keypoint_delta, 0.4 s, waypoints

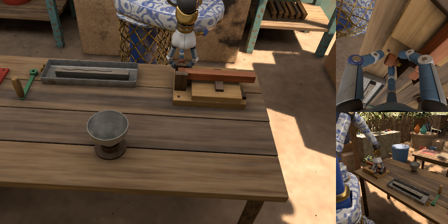R 84 700 957, -1 100 3, -2 3 -100, 39, tips 0 -29 146, 23 12 145, -24 12 145. Base. Camera 1543, 3 71 70, 100 -5 0

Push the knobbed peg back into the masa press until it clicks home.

R502493541500502499499499490t500500500i502503501m499503501
